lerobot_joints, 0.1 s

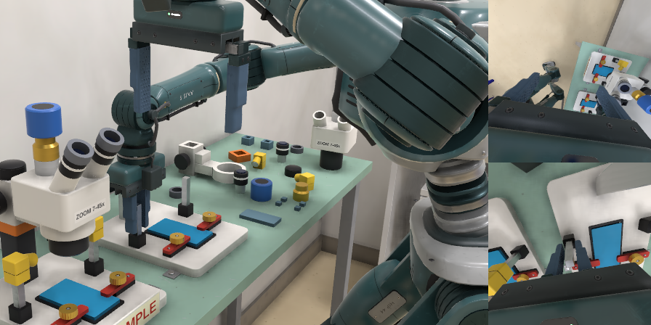R joints 76 1 -89 67 -103 85 86, 491 48 44, 0 0 -100, -35 -94 0, 22. L joints 151 76 -118 113 -64 112 -71, 329 366 351, 1 0 -100, 94 -35 1, 110. Torso joints 361. Base. Camera 175 1018 541, 12 -93 -35, -99 -15 4
{"right_j1.pos": 75.8, "right_j2.pos": 1.4, "right_j3.pos": -88.9, "right_j4.pos": 66.7, "right_j5.pos": -103.3, "right_j6.pos": 85.0, "right_j7.pos": 86.3, "right_grip.pos": 20, "left_j1.pos": 150.7, "left_j2.pos": 75.7, "left_j3.pos": -118.2, "left_j4.pos": 113.1, "left_j5.pos": -64.3, "left_j6.pos": 112.3, "left_j7.pos": -71.4, "left_grip.pos": 100, "t1.pos": 361.0, "forward.pos": 0.0, "left.pos": 0.0, "turn_left.pos": 0.0}

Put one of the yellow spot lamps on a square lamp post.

{"right_j1.pos": 76.4, "right_j2.pos": 1.5, "right_j3.pos": -88.6, "right_j4.pos": 67.2, "right_j5.pos": -102.9, "right_j6.pos": 85.6, "right_j7.pos": 86.5, "right_grip.pos": 20, "left_j1.pos": 150.7, "left_j2.pos": 75.7, "left_j3.pos": -118.2, "left_j4.pos": 113.1, "left_j5.pos": -64.3, "left_j6.pos": 112.3, "left_j7.pos": -71.4, "left_grip.pos": 100, "t1.pos": 361.2, "forward.pos": 0.0, "left.pos": 0.0, "turn_left.pos": 0.0}
